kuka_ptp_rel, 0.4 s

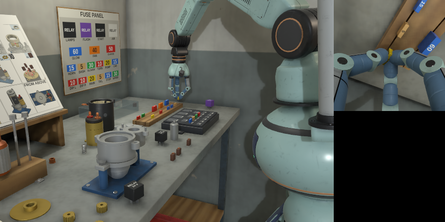R joints 37 49 78 6 47 -41, 467 -364 54, 1 -1 -100, 100 1 1, 0, tips 0 -10 144, 5 5 144, -5 5 144. Torso joints 282. Base. Camera -36 836 329, 41 -88 -26, -91 -42 0

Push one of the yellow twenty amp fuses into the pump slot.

PTP_REL {A1 -0.90, A2 -10.46, A3 18.62, A4 0.86, A5 -8.17, A6 -0.36}
GRIP(45.4)
